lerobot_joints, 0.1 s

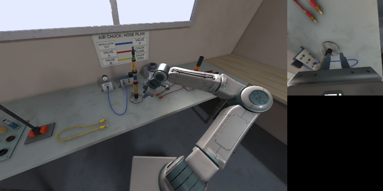R joints 55 61 110 119 -62 65 -19, 484 158 103, 26 38 -89, -96 5 -27, 30. Torso joints 283. Base. Camera 6 152 540, 73 2 -68, 3 -100 0
{"j1.pos": 54.6, "j2.pos": 60.5, "j3.pos": 109.9, "j4.pos": 118.9, "j5.pos": -62.5, "j6.pos": 64.7, "j7.pos": -18.9, "grip.pos": 27, "t1.pos": 283.5, "forward.pos": 0.0, "left.pos": 0.0, "turn_left.pos": 0.0}

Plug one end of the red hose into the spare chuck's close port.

{"j1.pos": 53.9, "j2.pos": 67.3, "j3.pos": 109.3, "j4.pos": 112.0, "j5.pos": -58.0, "j6.pos": 71.9, "j7.pos": -35.2, "grip.pos": 27, "t1.pos": 283.7, "forward.pos": 0.0, "left.pos": 0.0, "turn_left.pos": 0.0}
